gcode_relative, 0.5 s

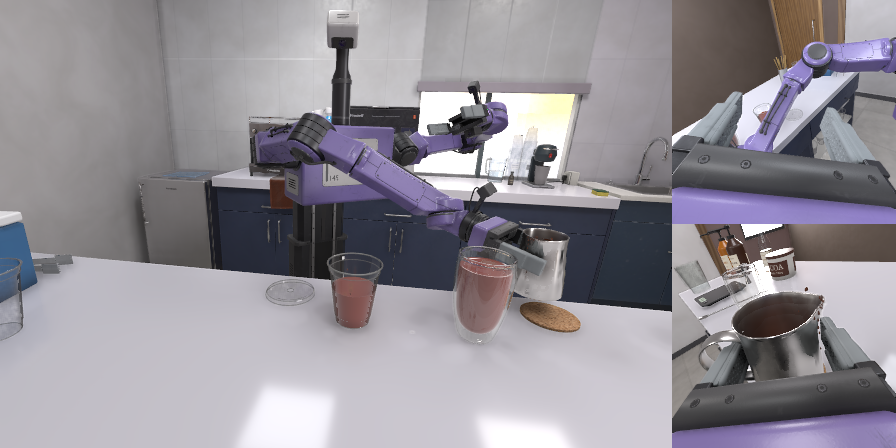R 743 51 1046, 96 23 -17, 23 -97 -3, 82. L 407 117 1282, 15 -99 -7, -91 -11 -40, 94. Camera 1051 -540 1259, -85 45 -28, 46 89 3

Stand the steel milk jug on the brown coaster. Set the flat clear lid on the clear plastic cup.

T1 G91 G1 X18.3 Y3.3 Z-24.6 A-1.0 B-0.2 C1.2 S72.3
